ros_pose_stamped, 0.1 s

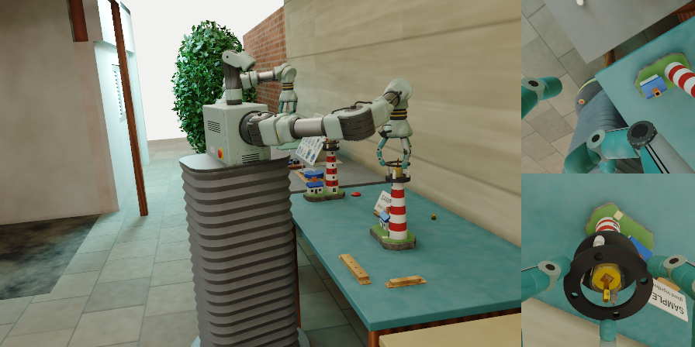R 439 -443 303, 0 0 -100, 26 97 0, 77, tips 0 -47 146, 41 24 146, -40 23 147. L 474 400 387, -1 0 -100, 96 -28 -1, 76, tips 0 -26 103, 49 -28 147, -49 -28 146. Base. Camera -572 -1572 643, 39 89 -23, 91 -41 -7
right_pose: {position: {x: 0.4394, y: -0.4433, z: 0.3027}, orientation: {x: 0.129, y: 0.992, z: -0.002, w: 0.001}}
right_gripper: {position: 0.0774}
right_thumb: {thumb_x: 0.0000, thumb_y: -0.0468, thumb_z: 0.1463}
right_index: {index_x: 0.0406, index_y: 0.0240, index_z: 0.1465}
right_middle: {middle_x: -0.0400, middle_y: 0.0230, middle_z: 0.1465}
left_pose: {position: {x: 0.4739, y: 0.4001, z: 0.3867}, orientation: {x: -0.801, y: -0.599, z: 0.003, w: 0.002}}
left_gripper: {position: 0.0762}
left_thumb: {thumb_x: 0.0000, thumb_y: -0.0258, thumb_z: 0.1035}
left_index: {index_x: 0.0487, index_y: -0.0275, index_z: 0.1467}
left_middle: {middle_x: -0.0489, middle_y: -0.0282, middle_z: 0.1464}
base: {forward: 0.0000, left: 0.0000, turn_left: 0.000}

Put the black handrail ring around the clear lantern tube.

right_pose: {position: {x: 0.4390, y: -0.4435, z: 0.3004}, orientation: {x: 0.128, y: 0.992, z: 0.001, w: 0.002}}
right_gripper: {position: 0.0628}
right_thumb: {thumb_x: 0.0000, thumb_y: -0.0367, thumb_z: 0.1447}
right_index: {index_x: 0.0249, index_y: 0.0164, index_z: 0.1435}
right_middle: {middle_x: -0.0249, middle_y: 0.0152, middle_z: 0.1437}
left_pose: {position: {x: 0.4738, y: 0.4000, z: 0.3869}, orientation: {x: -0.801, y: -0.599, z: 0.002, w: 0.002}}
left_thumb: {thumb_x: 0.0000, thumb_y: -0.0257, thumb_z: 0.1036}
left_index: {index_x: 0.0486, index_y: -0.0275, index_z: 0.1466}
left_middle: {middle_x: -0.0488, middle_y: -0.0282, middle_z: 0.1463}
base: {forward: 0.0001, left: 0.0001, turn_left: 0.000}
